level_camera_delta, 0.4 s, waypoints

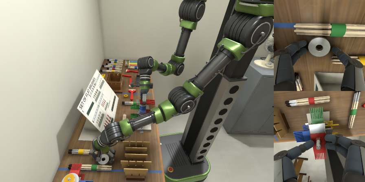R 65 611 740, 0 100 0, 1 0 100, 25, tips 0 -21 128, 12 21 130, -12 21 130. L -149 790 465, 0 100 0, -100 0 8, 68, tips 0 43 145, 12 -42 147, -12 -42 146. Base. Camera 808, 2 59 81, 100 -4 0

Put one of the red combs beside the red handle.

R500492500500500500485t500514493i500488495m500489495 L500500500500500500501t500500500i500500500m500500500 B500500500
